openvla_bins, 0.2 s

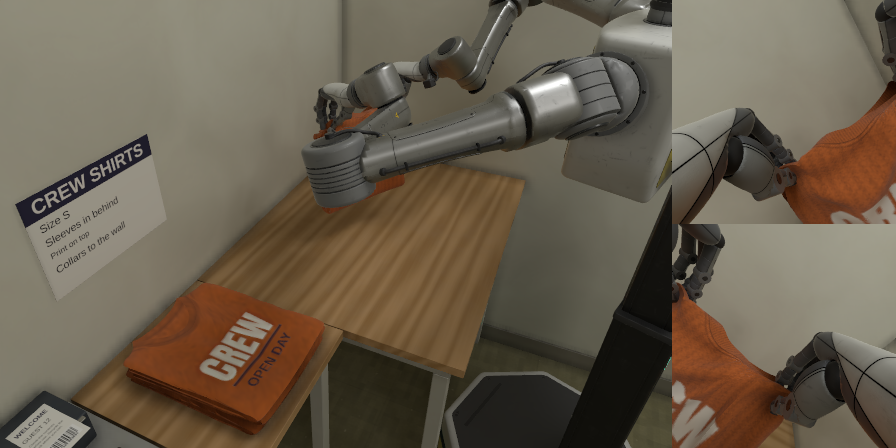R 137 -328 1361, -26 61 75, -77 -59 22, 7, tips 16 37 135, 26 61 137, 5 60 137, -12 55 131. L -11 -251 1249, -25 60 76, 62 70 -35, 0, tips 17 -43 134, 26 -59 137, 7 -59 137, -11 -51 131. Base. Camera 854, 0 -83 -56

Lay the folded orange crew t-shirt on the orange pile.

124 127 129 129 123 125 0 128 128 128 128 128 128 128 128 128 128 128 128 126 129 126 128 121 126 0 128 128 128 128 128 128 128 128 128 128 128 128 128 128 128
